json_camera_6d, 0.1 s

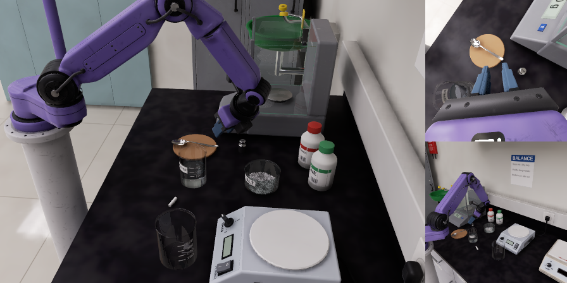R 28 -33 1097, -34 36 87, 83 -32 46, 28. Camera 686, -1 -83 -56
{"arm": {"position": [0.028, -0.033, 1.097], "rotation": [-0.446, -0.875, 0.188, 0.826, -0.321, 0.463], "gripper": 0.028}}

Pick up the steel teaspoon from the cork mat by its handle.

{"arm": {"position": [0.012, -0.038, 1.115], "rotation": [-0.622, -0.779, 0.078, 0.629, -0.437, 0.643], "gripper": 0.028}}
